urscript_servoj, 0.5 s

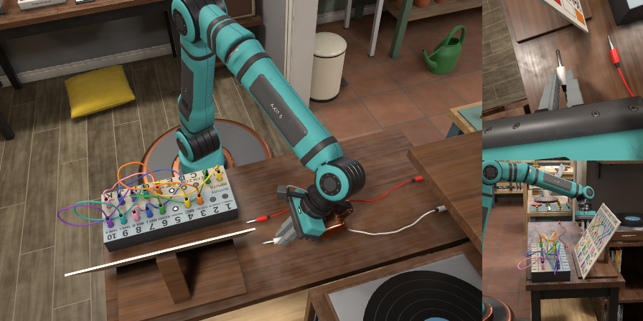R joints -38 11 100 -29 85 -58, 629 307 871, 12 -52 -85, -97 -22 0, 12. Camera 1148 280 1726, -67 -7 -74, -5 100 -6
servoj([-0.6636, 0.1859, 1.7484, -0.5088, 1.4769, -1.0115])
rq_move(227)

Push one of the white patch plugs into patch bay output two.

servoj([-0.5577, 0.0194, 1.7672, -0.1596, 1.5049, -0.7966])
rq_move(255)
